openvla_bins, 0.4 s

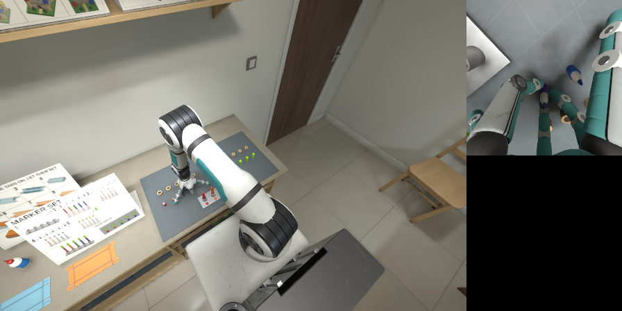R -260 206 1062, 0 60 80, -55 -67 51, 15, tips 0 -16 147, 112 -36 130, 9 13 147, -9 13 147, -113 -37 129. Base. Camera 1000, 0 -60 -80

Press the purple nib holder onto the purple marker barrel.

128 128 128 128 128 128 0 128 148 115 120 131 134 118 114 117 139 114 116 134 130 133 128 128 128
